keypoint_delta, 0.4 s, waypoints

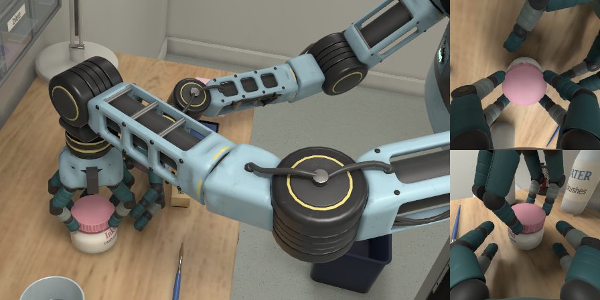R -90 648 624, -46 30 -84, -88 0 48, 84, tips 19 -50 131, 19 50 131, -19 51 131, -19 -50 131. L -111 630 585, 1 100 5, 97 -2 22, 48, tips 20 31 130, 19 -33 131, -19 -28 131, -19 27 130. Camera 691, 8 64 76, 99 -13 0

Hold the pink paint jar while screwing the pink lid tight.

R533450560502527511510527506t500500500i500500500m500500500r500500500 L500499500517500504484501497t499511500i500489500m500486500r500515500
